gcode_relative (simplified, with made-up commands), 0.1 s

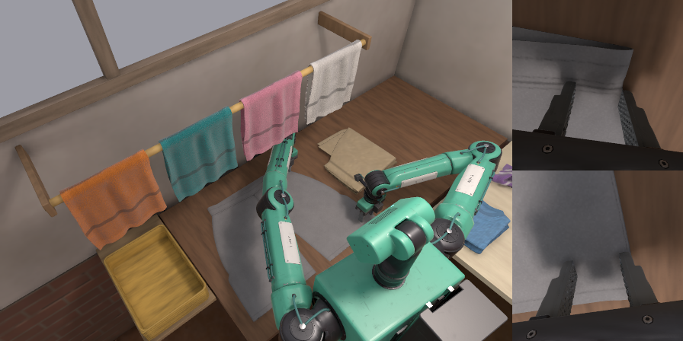R 358 -289 18, 0 0 -100, 11 -99 0, 44. L 725 -145 15, 0 0 -100, 11 -99 0, 44. Base. Camera -135 458 1258, 57 -31 -76, -52 -86 -4

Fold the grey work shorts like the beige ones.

T1 G91 G1 X0.1 Y0.4 Z-1.2
T2 G91 G1 X0.2 Y0.7 Z-1.4 A0.0 B0.0 C0.0 S43.7
